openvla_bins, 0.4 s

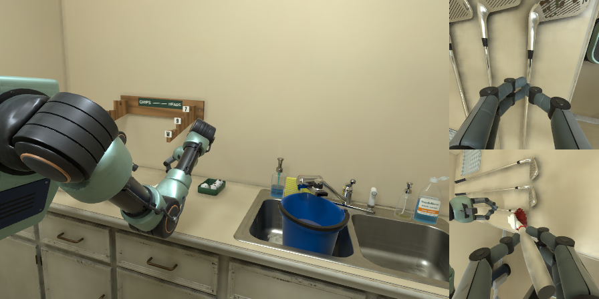R -190 100 983, -50 66 56, 82 57 6, 6, tips 0 -13 144, 12 11 146, -12 9 146. L -424 171 1132, 2 90 43, -32 41 -85, 0, tips 0 4 145, 12 -4 147, -12 -4 146. Base. Camera 510, 6 -98 -21

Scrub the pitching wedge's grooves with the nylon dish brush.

126 129 129 126 128 129 0 128 128 128 128 128 128 128 128 128 129 130 128 126 128 129 0 128 128 128 128 128 128 128 128 128 128 128 128
